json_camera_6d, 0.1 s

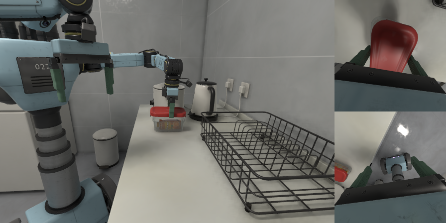R -203 -48 405, -2 95 31, -64 23 -73, 110. L 15 -1 765, -5 93 35, 7 36 -93, 97. Camera 345, 2 -95 -31
{"right": {"position": [-0.203, -0.048, 0.405], "rotation": [0.766, 0.219, -0.605, -0.643, 0.228, -0.732], "gripper": 0.110}, "left": {"position": [0.015, -0.001, 0.765], "rotation": [0.996, 0.022, 0.081, 0.068, 0.357, -0.932], "gripper": 0.097}}

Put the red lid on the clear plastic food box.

{"right": {"position": [-0.203, -0.048, 0.405], "rotation": [0.766, 0.219, -0.605, -0.643, 0.228, -0.732], "gripper": 0.110}, "left": {"position": [0.024, 0.003, 0.783], "rotation": [0.994, 0.046, 0.098, 0.070, 0.422, -0.904], "gripper": 0.092}}
